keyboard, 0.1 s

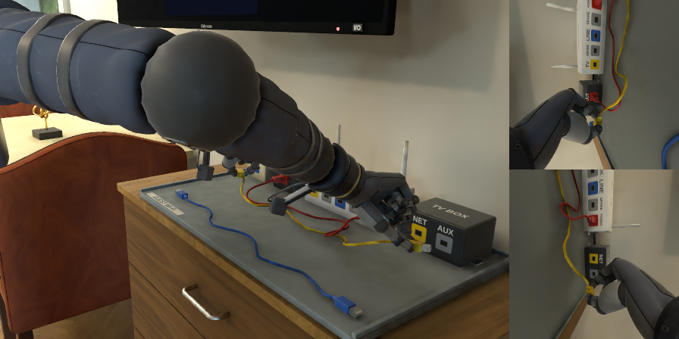R 236 326 703, 64 71 -29, 45 -3 89, 3, tips 15 34 124, 16 59 125, 7 44 65, -10 41 57, -22 41 52. L -29 322 1042, -8 71 70, -99 4 -16, 2, tips 14 -34 124, 16 -58 125, 7 -44 66, -10 -40 58, -21 -40 54. Base. Camera 1247, 0 29 96, 100 0 0

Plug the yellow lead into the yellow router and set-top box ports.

R> a2 r1 w4 q4 x3 middle 0 1 0 ring -1 1 0 L> d9 r1 s9 e4 x2 index 0 -1 1 middle 0 0 -1 little 0 -1 -1
